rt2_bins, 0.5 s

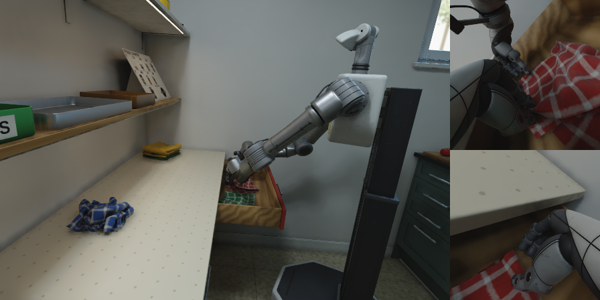R 726 -240 717, 10 15 -98, 84 -54 0, 40, tips 14 23 135, 25 79 135, 6 78 136, -11 79 132. L 650 -88 722, 29 -20 -93, -38 87 -31, 1, tips 17 -39 134, 26 -55 136, 6 -57 136, -11 -52 132. Base. Camera 54 1237 1313, 42 -87 -26, -89 -46 7

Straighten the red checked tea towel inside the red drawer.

0 127 130 117 128 128 128 157 128 128 128 128 128 128 128 128 128 128 128 128 128 128 128 128 128 128 255 128 128 128 128 128 128 128 128 128 128 128 128 128 128 128
